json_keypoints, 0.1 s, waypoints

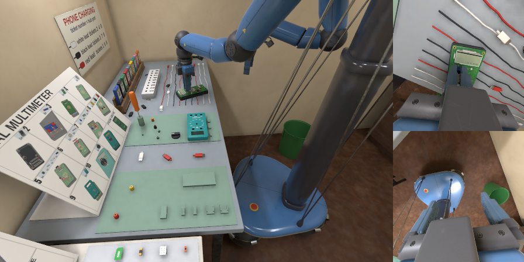R 266 -250 99, 0 0 -100, 0 -100 0, 94. L 531 -47 51, 0 0 -100, 72 -69 0, 9. Base. Camera 153 751 509, 30 -70 -65, -93 -36 -4
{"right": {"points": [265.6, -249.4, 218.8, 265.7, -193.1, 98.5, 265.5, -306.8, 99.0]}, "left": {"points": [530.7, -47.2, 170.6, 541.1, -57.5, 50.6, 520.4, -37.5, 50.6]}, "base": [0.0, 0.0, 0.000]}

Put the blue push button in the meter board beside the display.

{"right": {"points": [265.8, -250.5, 219.4, 266.1, -193.1, 99.6, 265.1, -306.8, 99.1]}, "left": {"points": [530.7, -47.7, 162.6, 540.2, -56.5, 42.6, 521.3, -38.5, 42.6]}, "base": [-0.3, -0.3, 0.000]}
